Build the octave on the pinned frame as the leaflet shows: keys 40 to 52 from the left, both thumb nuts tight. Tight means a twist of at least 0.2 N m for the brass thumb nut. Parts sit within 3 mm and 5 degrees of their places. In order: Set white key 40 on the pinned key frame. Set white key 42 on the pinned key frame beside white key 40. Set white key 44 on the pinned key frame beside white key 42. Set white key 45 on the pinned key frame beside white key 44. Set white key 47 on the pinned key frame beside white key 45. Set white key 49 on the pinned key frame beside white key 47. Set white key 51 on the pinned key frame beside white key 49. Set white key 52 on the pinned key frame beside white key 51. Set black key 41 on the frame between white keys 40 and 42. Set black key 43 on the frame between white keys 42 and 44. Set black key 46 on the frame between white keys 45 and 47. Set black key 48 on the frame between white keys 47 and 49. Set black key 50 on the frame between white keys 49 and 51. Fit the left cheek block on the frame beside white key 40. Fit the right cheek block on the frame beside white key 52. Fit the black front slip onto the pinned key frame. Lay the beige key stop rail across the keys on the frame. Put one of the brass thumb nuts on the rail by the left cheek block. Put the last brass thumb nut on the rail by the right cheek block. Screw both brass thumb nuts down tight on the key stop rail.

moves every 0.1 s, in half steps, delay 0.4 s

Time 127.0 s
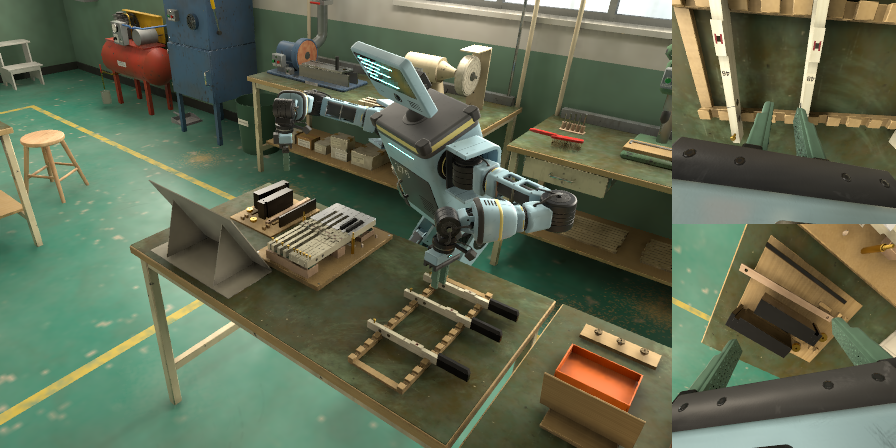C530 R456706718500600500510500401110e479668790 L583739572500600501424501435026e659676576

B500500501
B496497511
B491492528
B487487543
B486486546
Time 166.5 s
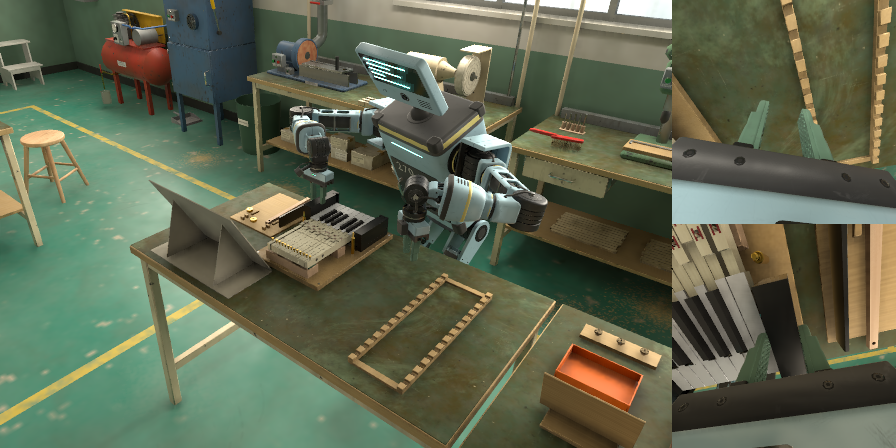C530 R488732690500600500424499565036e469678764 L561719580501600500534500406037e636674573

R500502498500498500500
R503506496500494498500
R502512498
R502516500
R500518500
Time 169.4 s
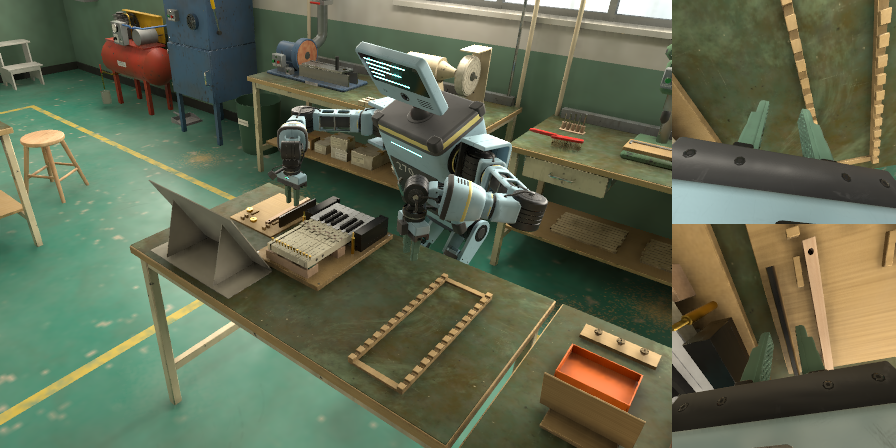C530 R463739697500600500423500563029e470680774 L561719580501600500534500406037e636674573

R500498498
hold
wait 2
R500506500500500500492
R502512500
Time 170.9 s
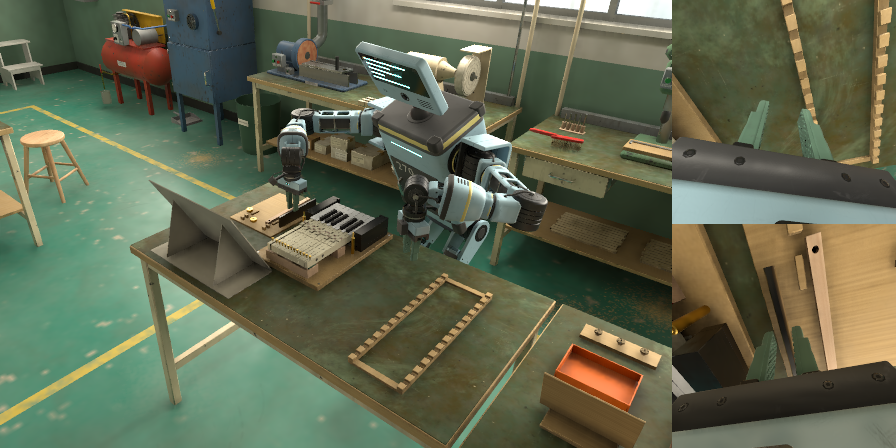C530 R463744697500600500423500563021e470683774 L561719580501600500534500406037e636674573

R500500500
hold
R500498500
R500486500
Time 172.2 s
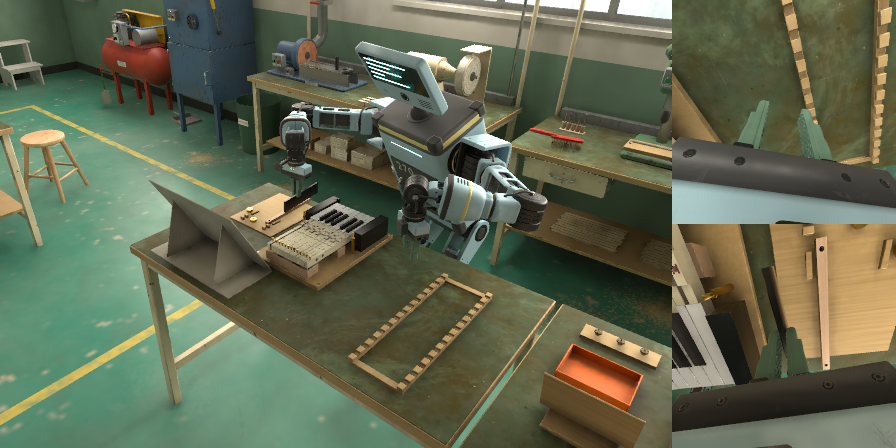C530 R469726696500600500414500551008e470677774 L561719580501600500534500406037e636674573

R629500476500410498500e500488421
R627506475500412498500
R617522478500420498500
R600540481500432498500
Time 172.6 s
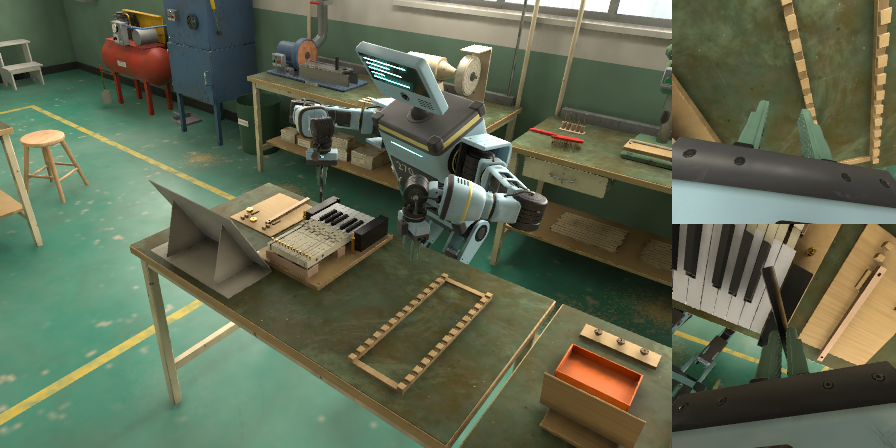C530 R495714691500600500400500493008e469670765 L561719580501600500534500406037e636674573

R567540488500454498500
R535532493500476500500
R514518498500490500500
hold
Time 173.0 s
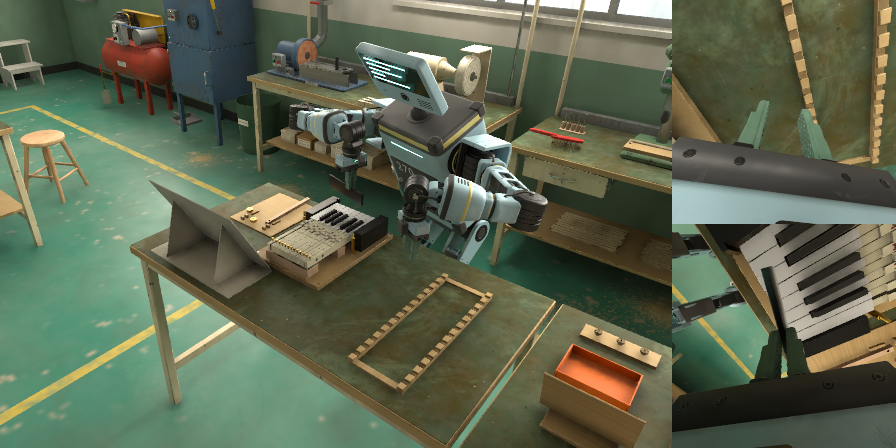C530 R521717687500600501423500436008e470669747 L561719580501600500534500406037e636674573

hold
hold
hold
hold
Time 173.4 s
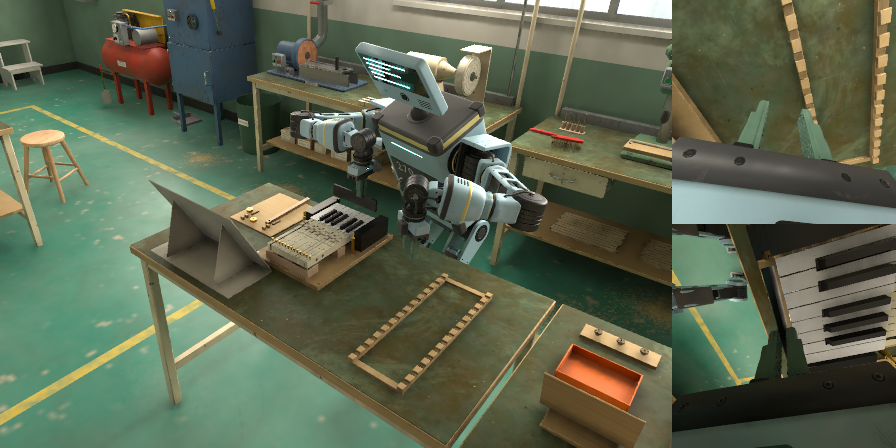C530 R528723686500600501435501424008e471673738 L561719580501600500534500406037e636674573

R498502500
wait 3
R511502492498498500500
R521504483498496500500
R518508487
R507510495
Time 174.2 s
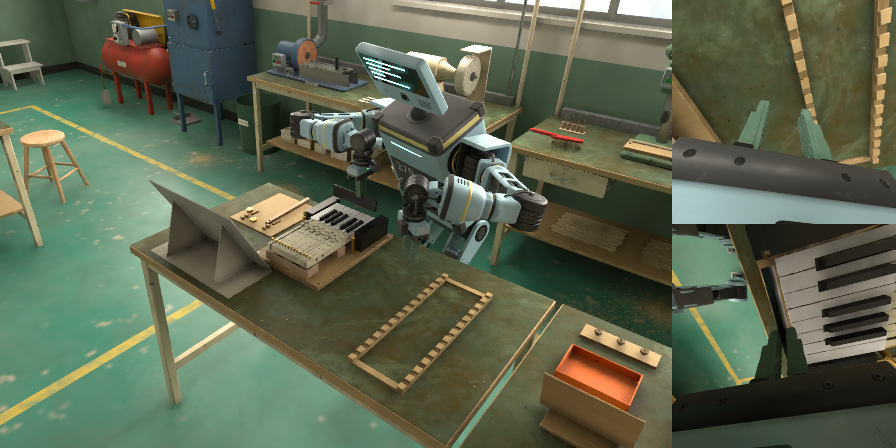C530 R528723686500600501435501424008e471673738 L561719580501600500534500406037e636674573

R500514500
R498518502
R500516500
R500512500
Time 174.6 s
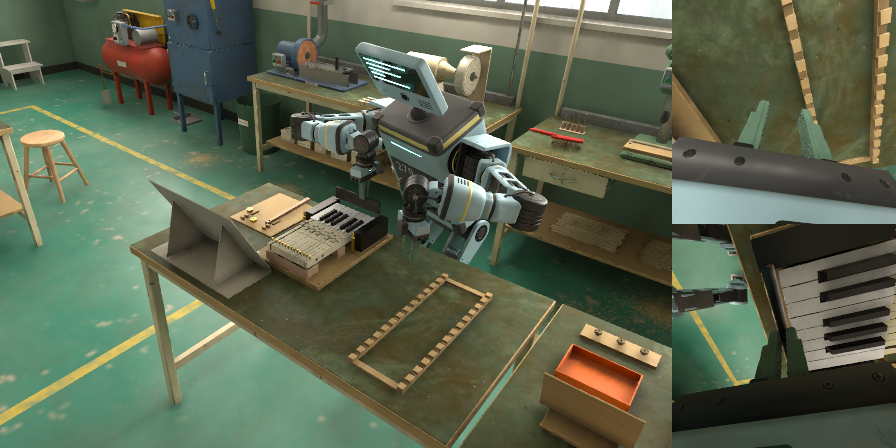C530 R531724683500600500436500423008e472674734 L561719580501600500534500406037e636674573

R500506500
hold
hold
R500506500e500496500
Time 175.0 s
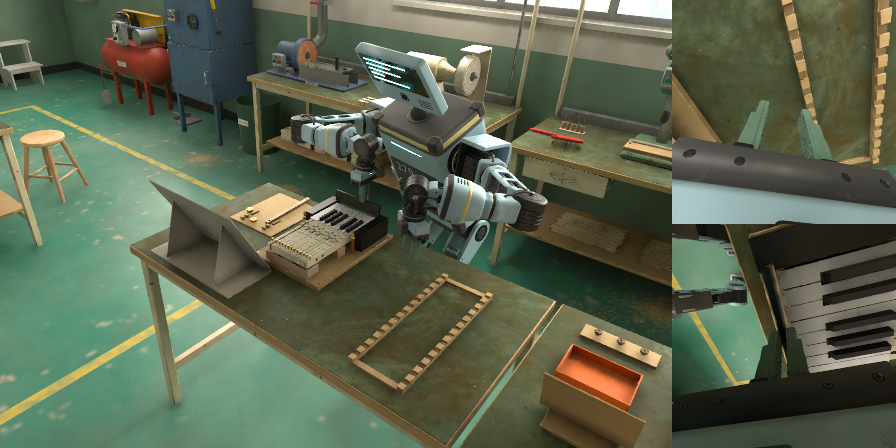C530 R531727683500600500436500423008e472676734 L561719580501600500534500406037e636674573

R500514500
R500522500
R500526500
R500528500
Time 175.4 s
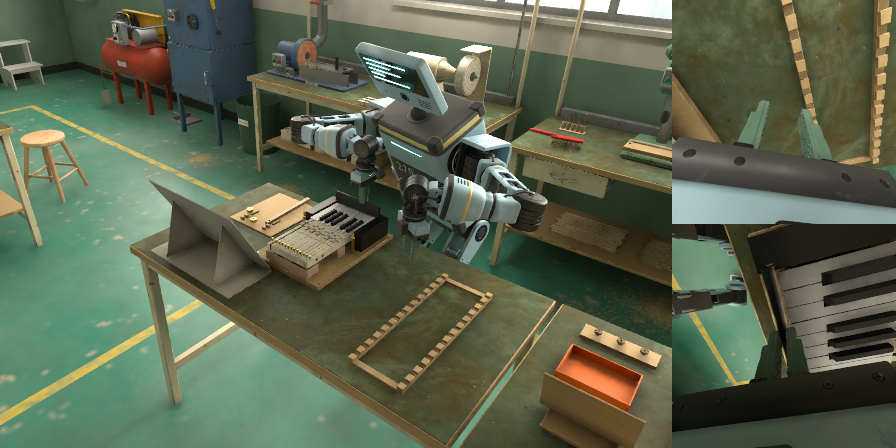C530 R531728683500600500436500423008e472677734 L561719580501600500534500406037e636674573

R500528500
R500522500
R500516500
R500510500
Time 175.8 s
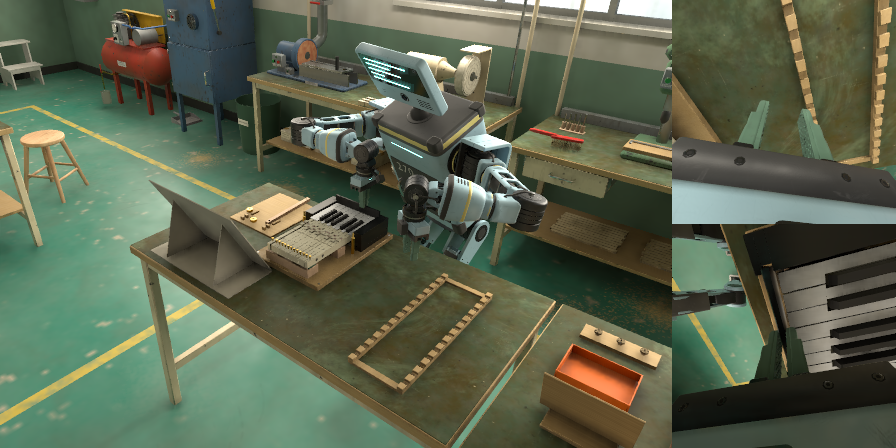C530 R531733683500600500436500423008e472679734 L561719580501600500534500406037e636674573

hold
hold
hold
R500500500500500500510
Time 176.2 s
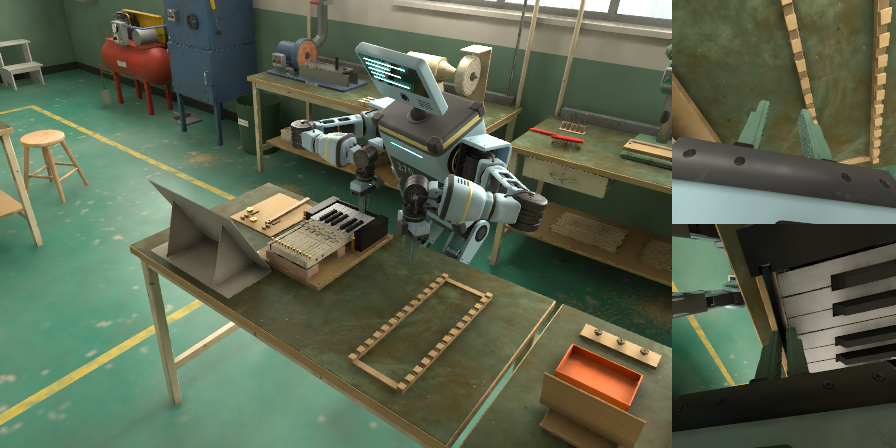C530 R531738683500600500436500423008e472682734 L561719580501600500534500406037e636674573

R500500500500500500507
hold
hold
R491486503500504500500
R477464506500512500500
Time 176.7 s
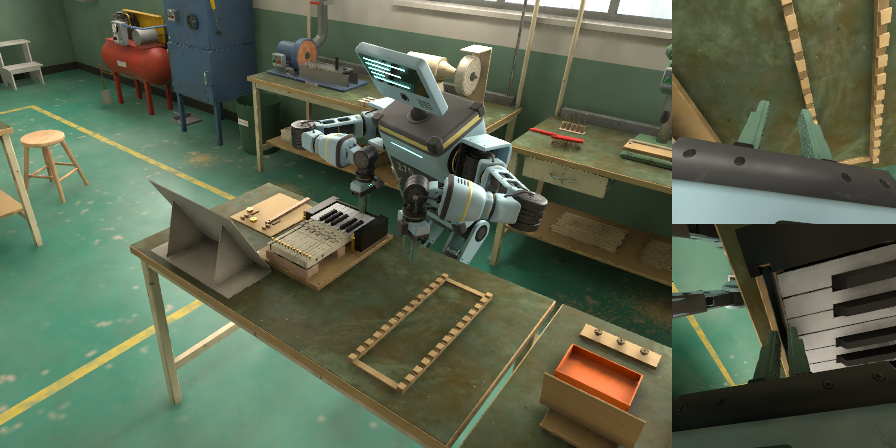C530 R531738683500600500436500423016e472682734 L561719580501600500534500406037e636674573

R449460512500526500500
R420478520500544500500
R396496528500556500500
R384502532500562500500e492494600
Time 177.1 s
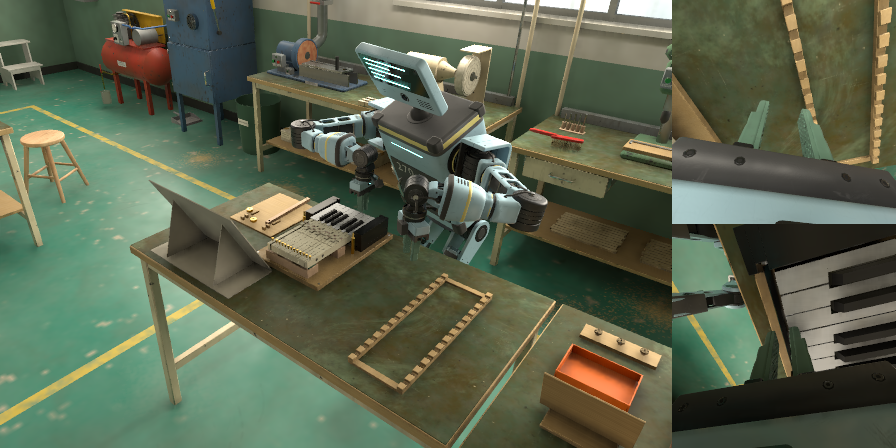C530 R529736684500600500434500424015e472682735 L561719580501600500534500406037e636674573

R378500531500566500500
R378498531500566500500
R378500531502566500521
R378502531502566500500
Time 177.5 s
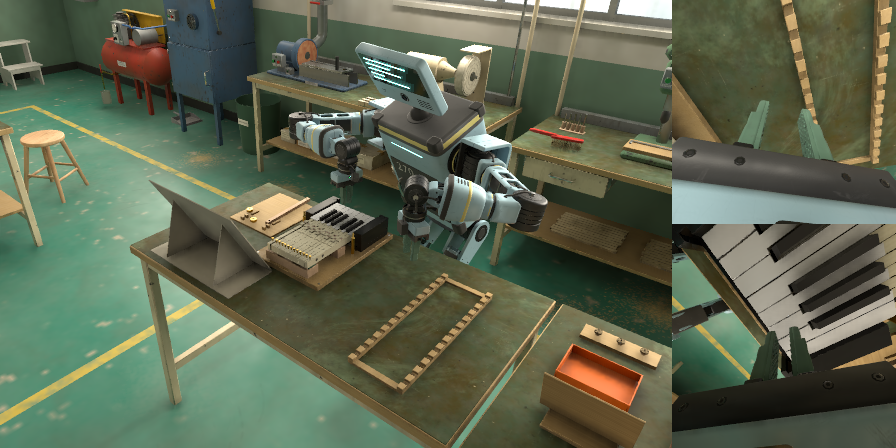C530 R511732688500600500413500451015e469679750 L561719580501600500534500406037e636674573

R380506532500566502500
R380516532500566502500
R386530531500562500500e506506527
R397546526500556500500
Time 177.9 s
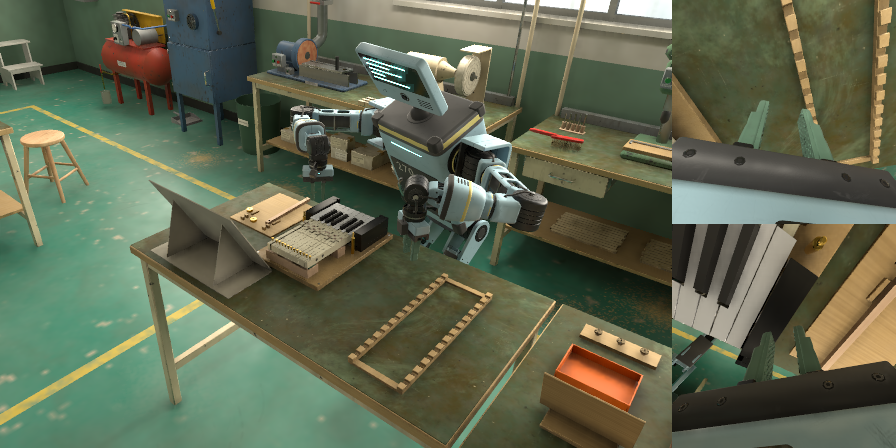C530 R484732695501600500400501498032e469678769 L561719580501600500534500406037e636674573

R422546518500542502500
R454536511502524502500
R479520505500510502500
hold
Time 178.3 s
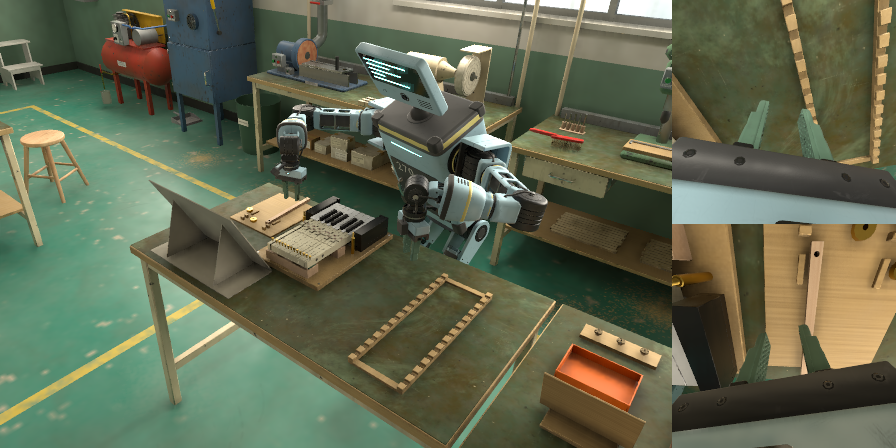C530 R462735701501600500408501540036e471680778 L561719580501600500534500406037e636674573

hold
hold
hold
hold
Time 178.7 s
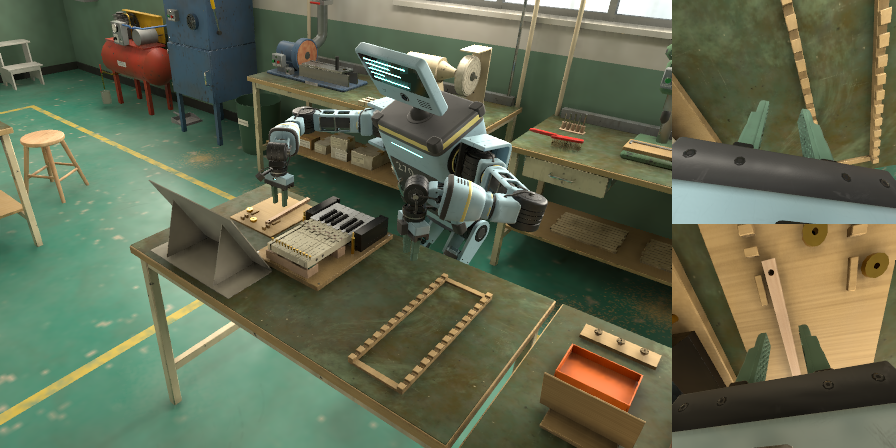C530 R450743704500600500419500559036e471682778 L561719580501600500534500406037e636674573

R500506500500500500492
R500512500
R502520500
R500524498
R500532498
R500536500
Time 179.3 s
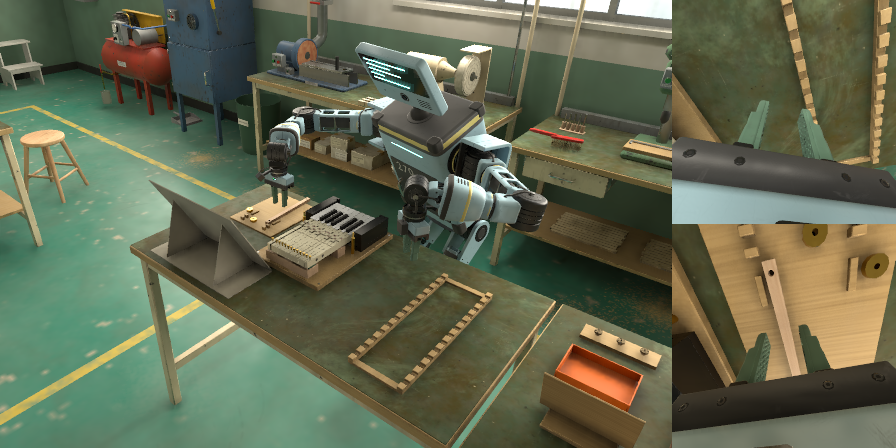C530 R450743704500600500419500559036e471683778 L561719580501600500534500406037e636674573

R500534500
R500526500
R500514500
R500504500500500500472
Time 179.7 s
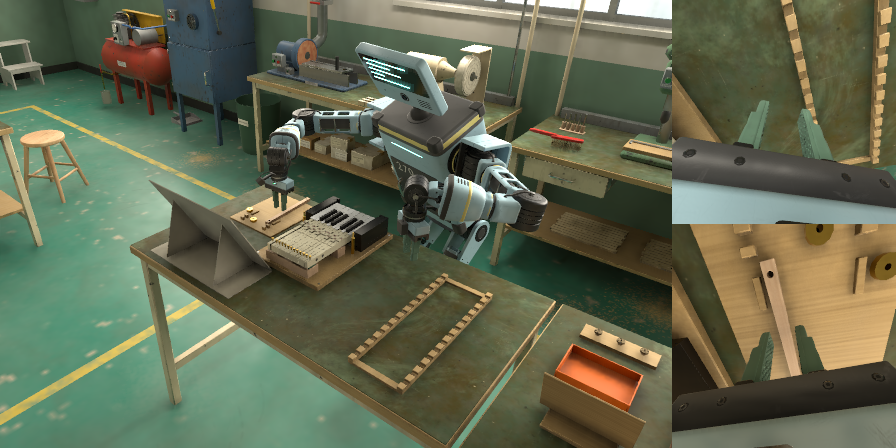C530 R450749704500600500419500559028e471685778 L561719580501600500534500406037e636674573

hold
hold
hold
R500498500
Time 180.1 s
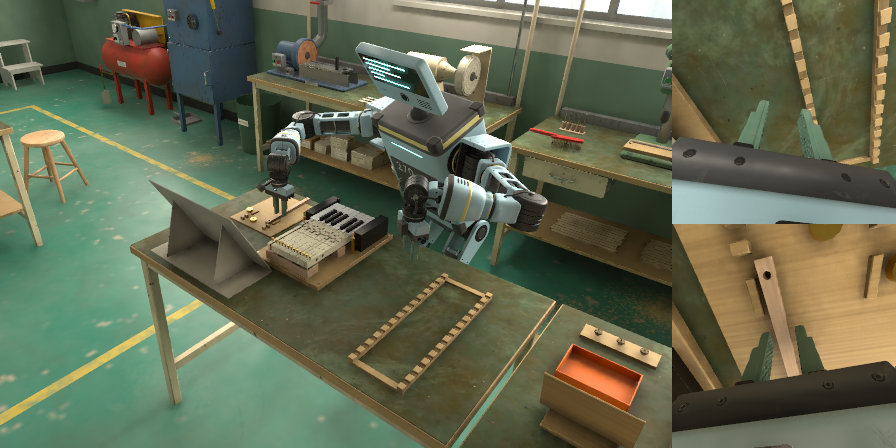C530 R450754704500600500419500559028e471687777 L561719580501600500534500406037e636674573

R500488500
R502472498
R510444489500492500500
R524422475502482500500e494464485
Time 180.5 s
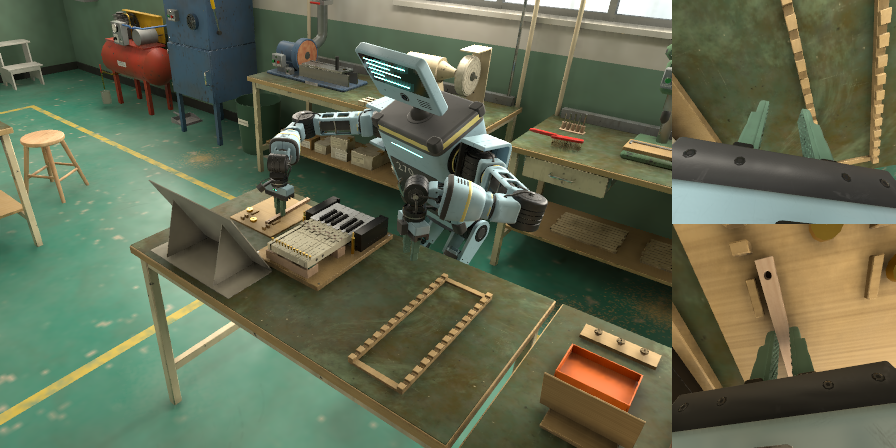C530 R451754704500600500419500559015e471687777 L561719580501600500534500406037e636674573

R546406453502466500500
R565400433500452500500
R579404421500440500500
R584414414500436500500
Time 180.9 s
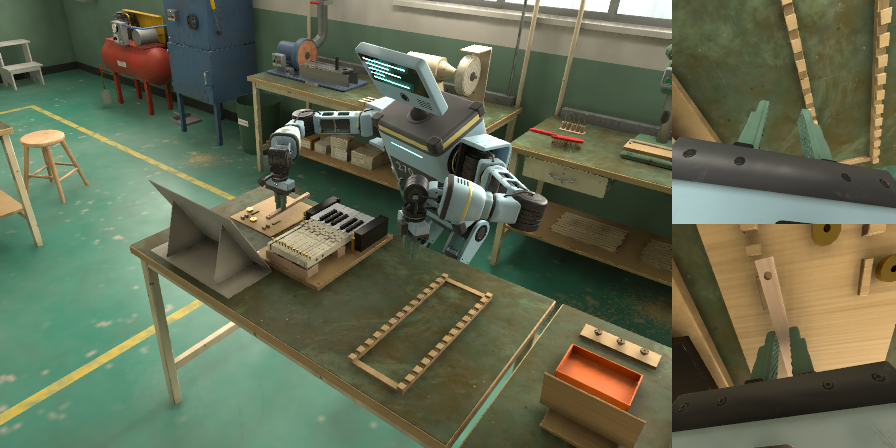C530 R452746702500600500417500555015e471685778 L561719580501600500534500406037e636674573

R587438412500434498500e498466409
R587464412500434498500
R585484412500434500500
R585496410500434500500
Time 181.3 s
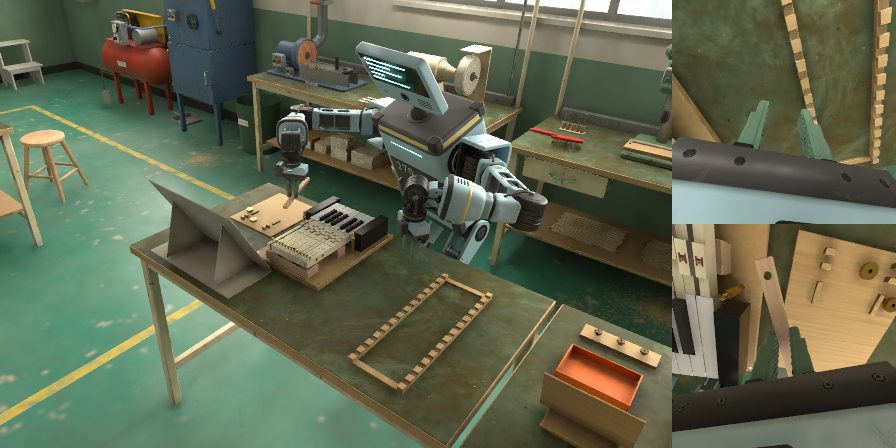C530 R466725688500600500402500521015e469676767 L561719580501600500534500406037e636674573

R587502410500434500500
R585508412500436500500
R575524423498442500500
R563540437498452498500
